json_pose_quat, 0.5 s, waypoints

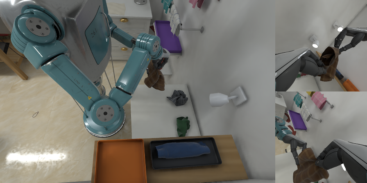R 416 -43 535, 0 0 -100, 73 68 0, 0, tips 15 38 125, 18 51 126, 4 48 125. L 384 -14 444, -1 -100 -5, -100 1 -7, 0, tips 14 -40 125, 20 -51 126, 5 -50 125. Base. Camera 357 -536 1079, -2 51 -86, 98 17 8
{"right": {"position": [0.416, -0.043, 0.535], "rotation": [0.000, 0.397, 0.918, 0.001], "gripper": 0.000, "thumb": [0.015, 0.038, 0.125], "index": [0.018, 0.051, 0.126], "middle": [0.004, 0.048, 0.125]}, "left": {"position": [0.384, -0.014, 0.444], "rotation": [0.472, 0.493, -0.532, 0.501], "gripper": 0.000, "thumb": [0.014, -0.040, 0.125], "index": [0.020, -0.051, 0.126], "middle": [0.005, -0.050, 0.125]}, "base": [0.000, 0.000, 0.000]}

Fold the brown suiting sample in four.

{"right": {"thumb": [0.015, 0.037, 0.124], "index": [0.020, 0.057, 0.126], "middle": [0.004, 0.060, 0.126]}, "left": {"thumb": [0.017, -0.061, 0.118], "index": [0.019, -0.036, 0.120], "middle": [0.005, -0.044, 0.122]}}
